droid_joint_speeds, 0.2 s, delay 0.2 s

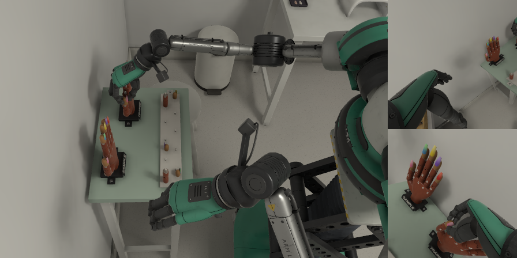R joints 58 27 -35 62 49 -62 -9, 683 -227 151, 5 1 -100, 93 37 5, 9, tips 15 36 123, 23 61 125, 5 59 125, -10 43 56, -22 42 51. L joints 72 55 -39 119 62 -101 47, 475 219 375, 0 0 -100, -100 0 0, 96, tips 15 12 123, 21 -106 124, 4 -106 125, -13 -107 122, -28 -104 102. Torso joints 292. Base. Camera 494 484 1023, -3 -58 -82, -100 -5 7

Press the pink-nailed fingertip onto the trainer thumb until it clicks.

[0.10, 0.00, 0.00, 0.02, 0.02, -0.12, -0.03, 0.86, 0.001, -0.008, 0.002, 0.001, 0.013, 0.001, 0.000, 0.012, 0.005, 0.000, 0.000, 0.000, 0.000, 0.000, 0.000, 0.00, 0.00, -0.01, -0.01, -0.01, 0.01, 0.00, 0.00, 0.000, 0.000, 0.000, 0.000, 0.000, 0.000, 0.000, 0.000, 0.000, 0.000, 0.000, 0.000, 0.000, 0.000, 0.000, 0.001, 0.000, 0.000, 0.00]
